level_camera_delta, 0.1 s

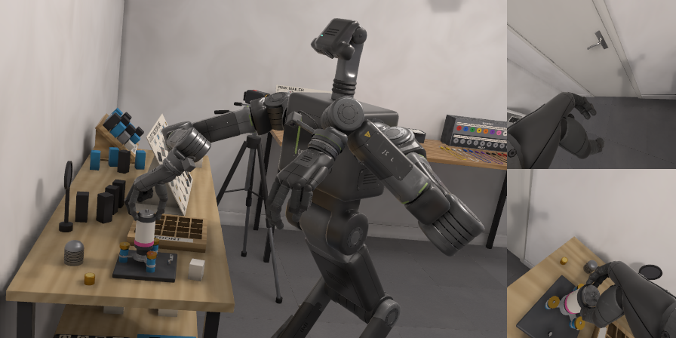R -209 537 1324, 0 100 -1, -98 0 -21, 39, tips 13 18 124, 24 72 125, 7 73 125, -10 43 56, -22 42 51. L 115 361 966, -1 100 0, 67 0 74, 45, tips 15 -17 124, 24 -76 125, 6 -77 125, -10 -40 66, -21 -39 59. Base. Camera 690, 4 27 96, 99 -14 0

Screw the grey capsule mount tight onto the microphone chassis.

R500500501501501500485t506518496i498491498m499490497r500500500l500500500 L500500501500500500501t500500500i500500500m500499500r500500499l501500500
